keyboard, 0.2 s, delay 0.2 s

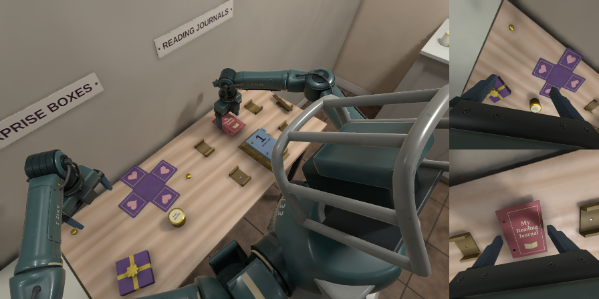R 5 778 695, 1 100 1, 69 -1 72, 92. L -366 637 261, -1 100 1, 39 0 92, 110. Base. Camera 822, -1 82 57, 100 1 0

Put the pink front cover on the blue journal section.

R> f3
